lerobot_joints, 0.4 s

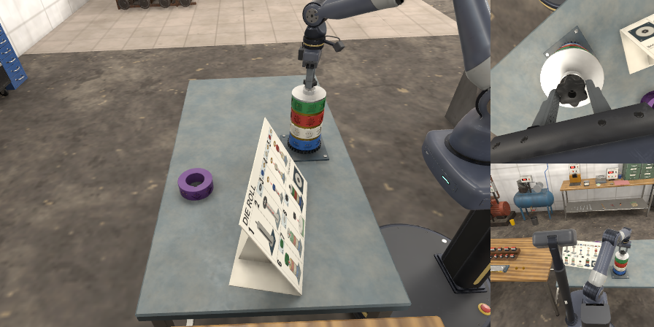R joints 33 43 68 0 70 166, 503 -290 290, 0 0 -100, 34 94 0, 45. Torso joints 575. Base. Camera 742 736 815, 0 -76 -65, -100 3 -4
{"j1.pos": 33.3, "j2.pos": 42.8, "j3.pos": 67.5, "j4.pos": 0.1, "j5.pos": 69.8, "j6.pos": 166.3, "grip.pos": 41, "t1.pos": 575.3, "forward.pos": 0.0, "left.pos": 0.0, "turn_left.pos": 0.0}

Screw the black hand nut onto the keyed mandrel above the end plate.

{"j1.pos": 33.2, "j2.pos": 42.9, "j3.pos": 67.8, "j4.pos": 0.1, "j5.pos": 69.4, "j6.pos": 166.4, "grip.pos": 51, "t1.pos": 575.0, "forward.pos": -0.3, "left.pos": 0.0, "turn_left.pos": 0.0}
